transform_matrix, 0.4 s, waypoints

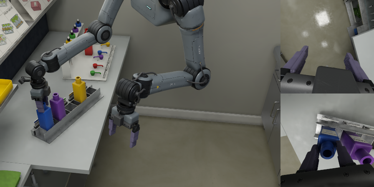R 556 -116 180, 0 0 -100, -56 -83 0, 44. L 343 351 295, 16 7 -99, 42 -91 0, 94. Base. Camera 693 1194 1183, -36 -72 -60, -90 44 1
right matrix: 0.828 -0.560 -0.001 0.556 -0.560 -0.828 -0.001 -0.116 0.000 0.001 -1.000 0.180; gripper: 0.044
left matrix: 0.893 0.422 0.156 0.343 0.416 -0.906 0.073 0.351 0.172 0.000 -0.985 0.295; gripper: 0.094
base: 0.000 0.000 0.000

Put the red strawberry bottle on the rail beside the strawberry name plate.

right matrix: 0.787 -0.617 -0.005 0.554 -0.617 -0.787 0.003 -0.120 -0.006 0.001 -1.000 0.212; gripper: 0.048
left matrix: 0.893 0.422 0.156 0.343 0.416 -0.907 0.073 0.351 0.172 0.000 -0.985 0.295
